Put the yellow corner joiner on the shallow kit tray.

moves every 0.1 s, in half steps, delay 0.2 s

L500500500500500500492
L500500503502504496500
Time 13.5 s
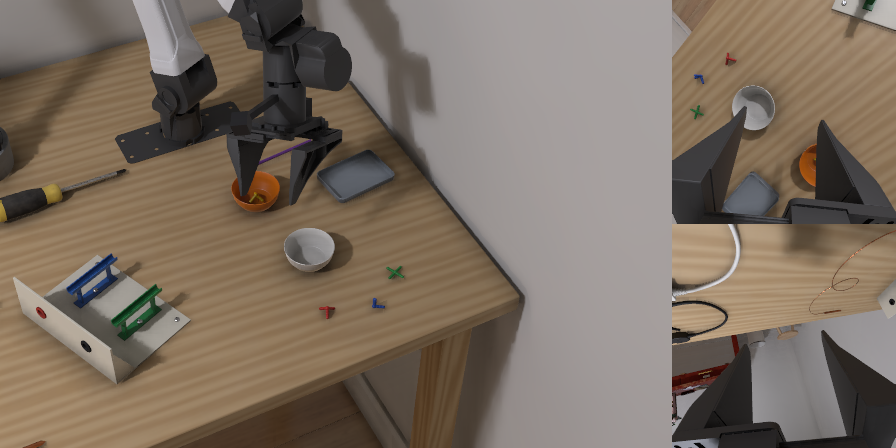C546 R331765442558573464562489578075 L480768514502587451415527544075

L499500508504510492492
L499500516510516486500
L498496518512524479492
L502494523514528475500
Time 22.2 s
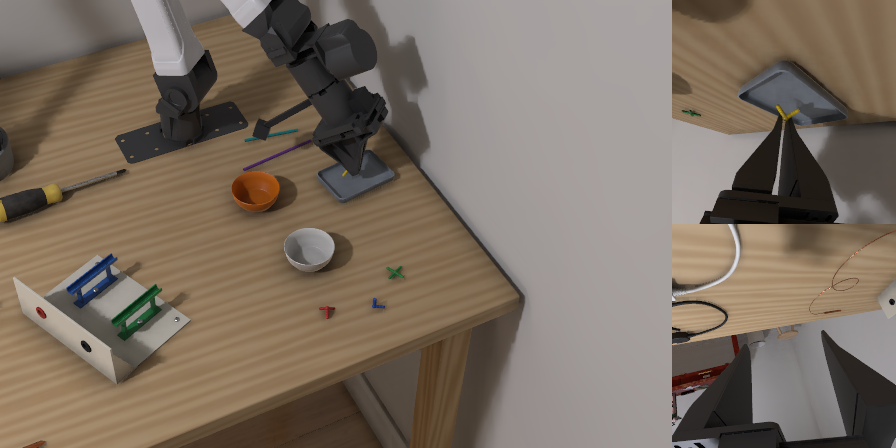C546 R331765442558573464562489578075 L511786547557579475538501592005

L501520502
L501512502
hold
hold
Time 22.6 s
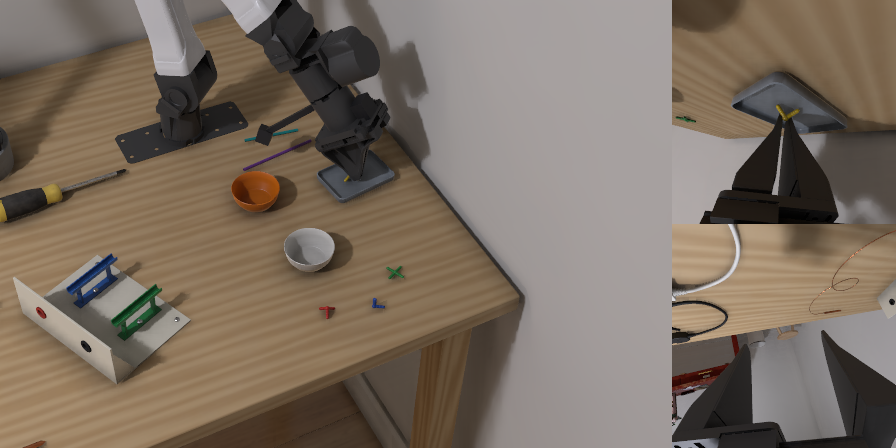C546 R331765442558573464562489578075 L512789548556579476538501592005

hold
L497508502501502502511
hold
hold
hold
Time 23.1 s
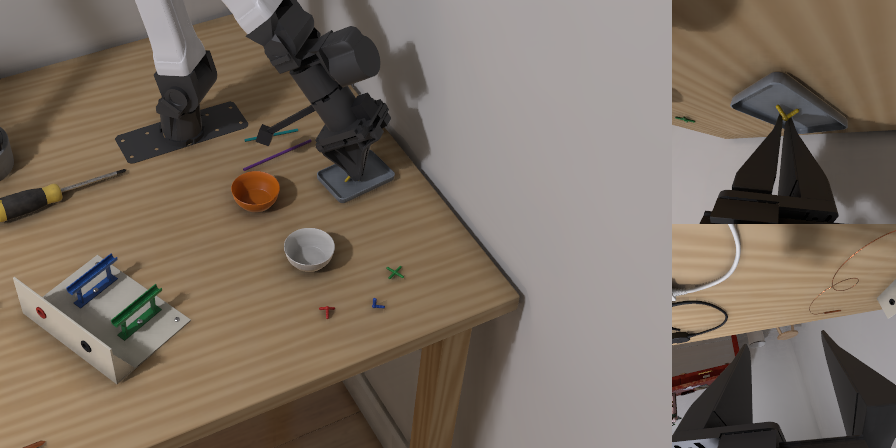C546 R331765442558573464562489578075 L513789548557579475539501592005

hold
hold
L496498501500500503509
L497480500
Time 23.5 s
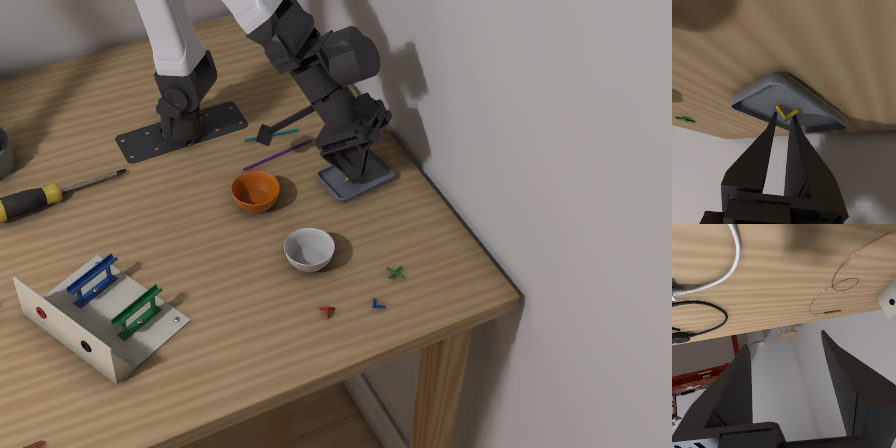C546 R331765442558573464562489578075 L513789548557579475539501592016

L492456503500500500509
L492428506
L488412511497500495509
L480410514
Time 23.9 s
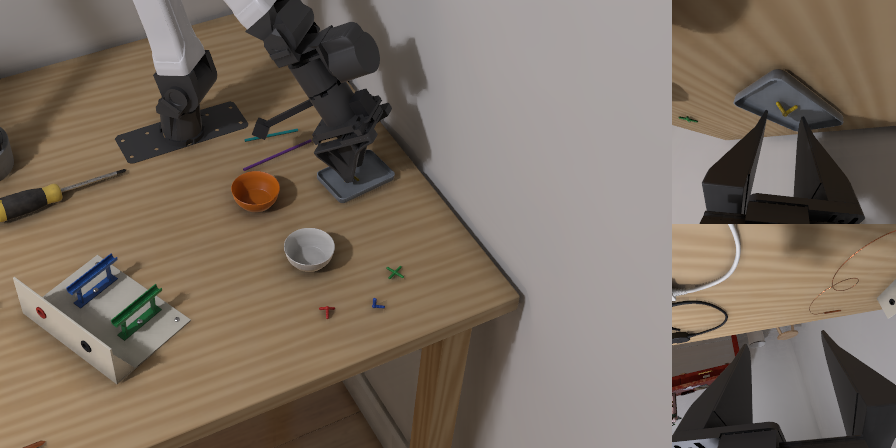C546 R331765442558573464562489578075 L511786549555580476539501592034

L473420517499500498509
L470438513
L479456508
L489474505
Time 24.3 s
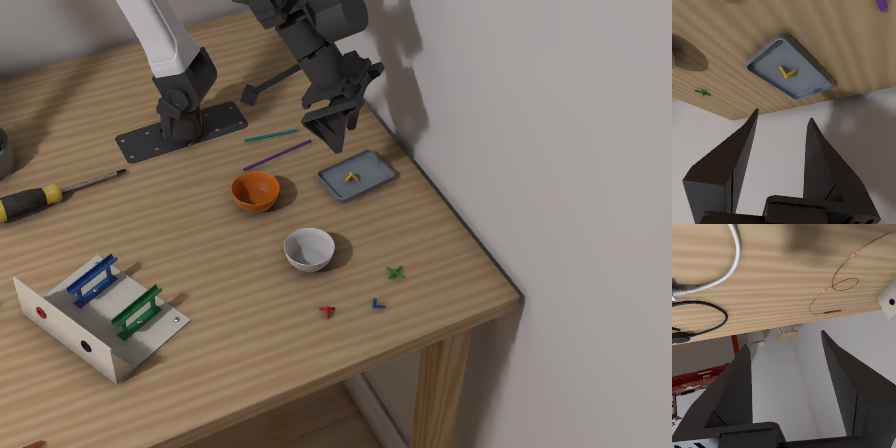C546 R331765442558573464562489578075 L506772551556579476538502592052

hold
hold
hold
hold
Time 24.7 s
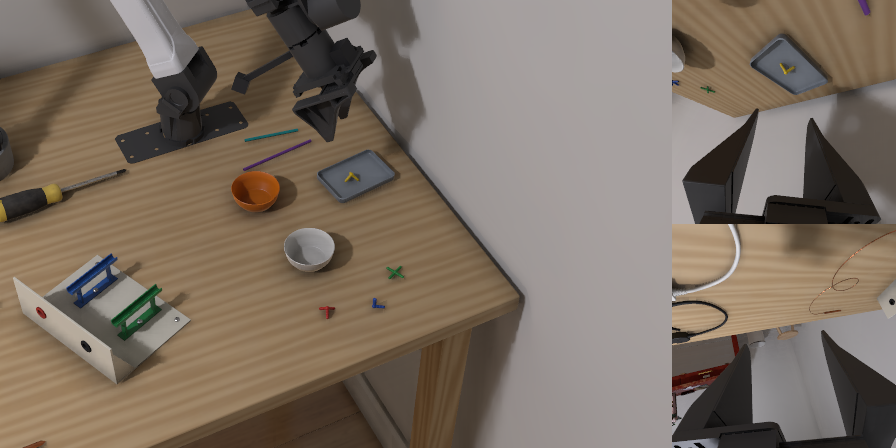C546 R331765442558573464562489578075 L504769552555580476538502592052

hold
hold
hold
hold
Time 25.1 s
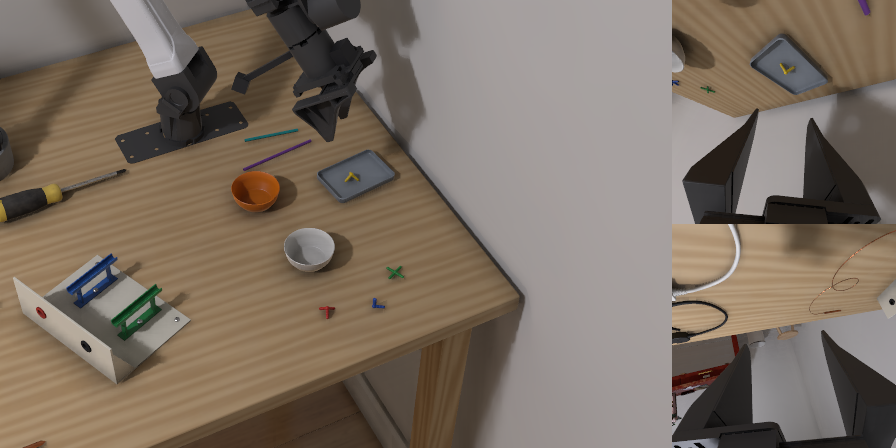C546 R331765442558573464562489578075 L504769552555580476538502592052

hold
hold
hold
hold
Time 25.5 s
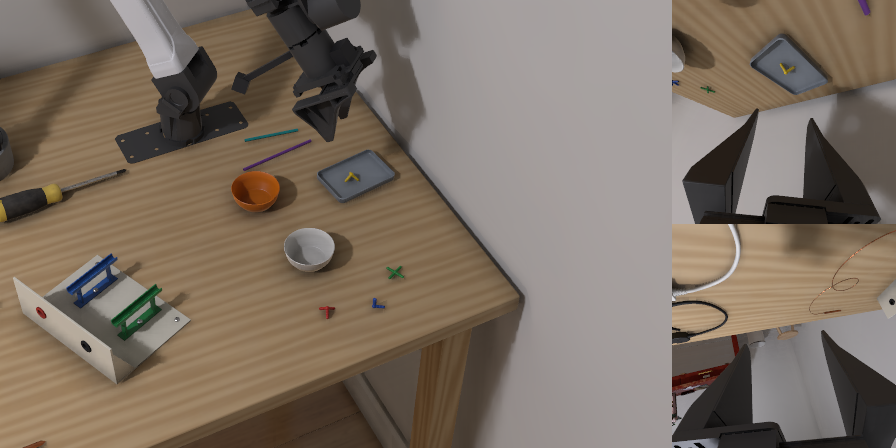C546 R331765442558573464562489578075 L504769552555580476538502592052

done
